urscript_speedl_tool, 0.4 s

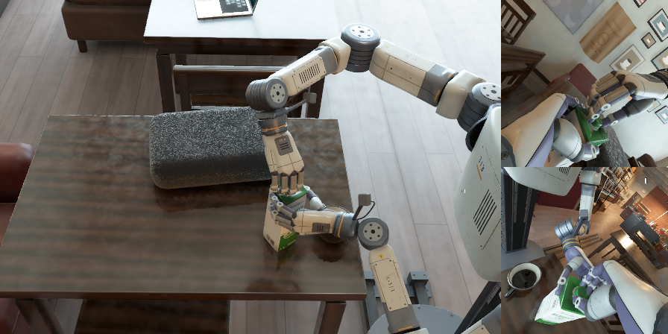R 109 970 842, 0 100 0, 41 0 -91, 16, tips 21 33 124, 20 67 126, 3 60 125, -13 57 121, -28 60 109. L 111 1005 841, -50 9 86, 87 0 50, 60, tips 15 -9 125, 21 -84 126, 4 -84 124, -12 -84 121, -27 -83 109. Camera 1209, 2 74 68, 100 -2 0

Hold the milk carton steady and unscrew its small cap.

speedl(in_tool([0.002, 0.000, 0.000, -0.01, -0.01, -0.03]), a=5) # right
rq_move(252) # right
set_thumb([-0.007, 0.000, 0.000]) # right
set_index([0.000, 0.000, 0.000]) # right
set_middle([0.000, 0.000, 0.000]) # right
set_ring([0.000, 0.000, 0.000]) # right
set_little([0.000, 0.000, 0.000]) # right
speedl(in_tool([0.000, 0.000, 0.000, 0.00, 0.00, 0.00]), a=5) # left
rq_move(136) # left
set_thumb([0.000, 0.000, 0.000]) # left
set_index([0.000, 0.000, 0.000]) # left
set_middle([0.000, 0.000, 0.000]) # left
set_ring([0.000, 0.000, 0.000]) # left
set_little([0.000, 0.000, 0.000]) # left
